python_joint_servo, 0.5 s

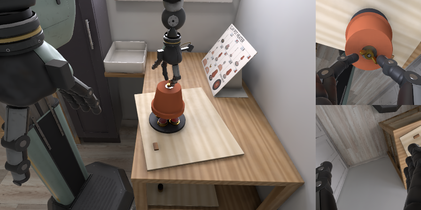R joints 148 57 -126 135 -80 31 72, 375 -280 409, -1 0 -100, 0 100 0, 126, tips 0 -75 145, 23 74 147, 0 74 147, -23 74 147. L joints 114 39 -125 122 -64 5 -58, 442 200 232, 0 0 -100, 69 -73 -1, 30, tips 0 24 144, 23 -102 129, 0 -24 146, -23 -101 131. Torso joints 911. Base. Camera 587 -430 642, -22 73 -64, 95 30 1
right.servo_j([2.586, 0.992, -2.200, 2.365, -1.399, 0.543, 1.250])
right.gripper.move(0.126)
right.move_thumb(0.000, -0.075, 0.145)
right.move_index(0.023, 0.074, 0.147)
right.move_middle(0.000, 0.074, 0.147)
right.move_ring(-0.023, 0.074, 0.147)
left.servo_j([1.982, 0.686, -2.184, 2.127, -1.122, 0.093, -1.019])
left.gripper.move(0.030)
left.move_thumb(0.000, 0.024, 0.144)
left.move_index(0.023, -0.102, 0.129)
left.move_middle(0.000, -0.024, 0.146)
left.move_ring(-0.023, -0.101, 0.131)
torso.move(0.911)
base.move(0.000, 0.000, 0.000)

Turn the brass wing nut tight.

right.servo_j([2.583, 0.992, -2.202, 2.366, -1.396, 0.538, 1.251])
left.servo_j([2.159, 0.719, -2.098, 2.166, -1.233, 0.293, -0.991])
left.gripper.move(0.062)
left.move_thumb(0.000, 0.041, 0.145)
left.move_index(0.023, -0.103, 0.129)
left.move_middle(0.000, -0.039, 0.146)
left.move_ring(-0.023, -0.103, 0.128)
torso.move(0.912)
